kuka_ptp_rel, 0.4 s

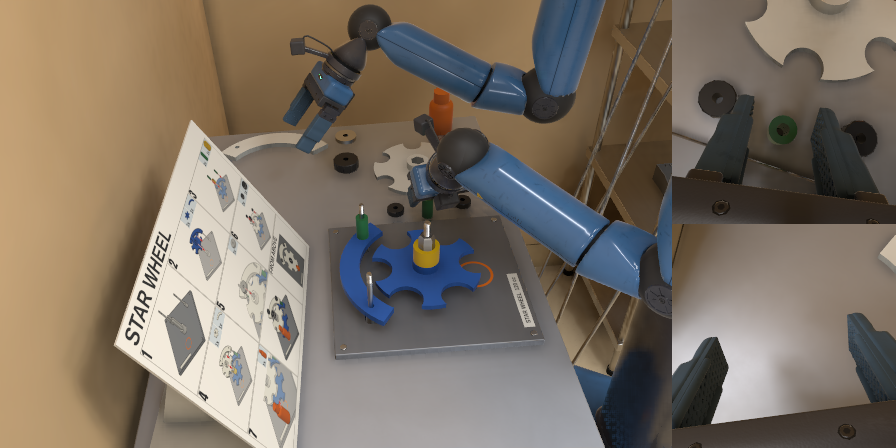R joints 17 -2 118 20 -81 152, 531 -278 967, 62 16 -77, 24 -97 0, 89. L joints -48 -7 111 20 -71 147, 313 -148 895, 11 -61 -79, -98 -18 0, 44. Torso joints 732. Base. Camera 473 755 1611, 0 -76 -65, -100 5 -7

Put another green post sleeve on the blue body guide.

R: PTP_REL {A1 0.03, A2 0.03, A3 -0.05, A4 0.03, A5 0.00, A6 -0.03}
L: PTP_REL {A1 -0.24, A2 0.25, A3 -1.87, A4 0.09, A5 1.59, A6 -0.36}
L: GRIP(4.0)
